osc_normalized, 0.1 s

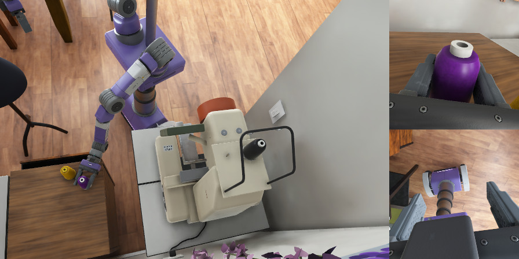R 484 -173 571, 0 0 -100, 0 -100 0, 94. L 643 425 76, 79 60 -9, 60 -80 0, 54. Camera 531 816 1513, -36 -21 -91, -79 58 18

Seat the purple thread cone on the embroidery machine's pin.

[0.000, 0.000, 0.000, 0.000, 0.000, 0.000, -1.00, -0.001, 0.001, 0.024, 0.000, 0.000, 0.000, 0.05]
